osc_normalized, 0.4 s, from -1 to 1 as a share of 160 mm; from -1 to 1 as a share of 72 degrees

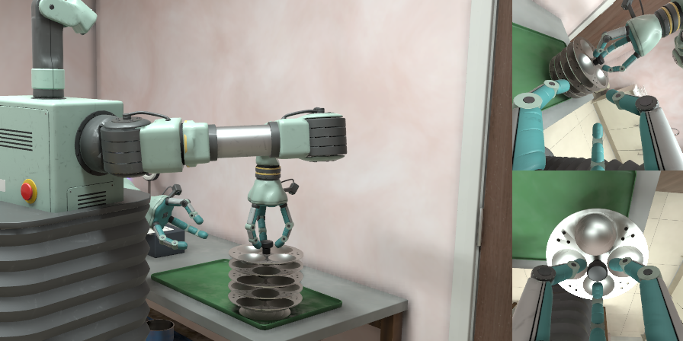R 448 -246 182, 1 0 -100, -62 -79 -1, 40, tips 0 -28 147, 24 14 147, -24 14 147. L 381 -79 194, 21 -94 -27, 2 -28 96, 72, tips 0 23 147, 47 -27 147, -47 -27 146. Base. Camera -832 -1182 594, 79 60 -15, 61 -79 2

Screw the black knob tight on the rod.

[0.001, 0.001, 0.001, -0.001, 0.003, 0.663, 0.44, 0.000, 0.000, 0.000, 0.000, 0.000, 0.000, 0.000, 0.000, 0.000, 0.000, 0.000, 0.000, 0.000, 0.000, 0.000, -0.01, 0.000, 0.000, 0.000, 0.000, 0.000, 0.000, 0.000, 0.000, 0.000, 0.000, 0.000, 0.000]
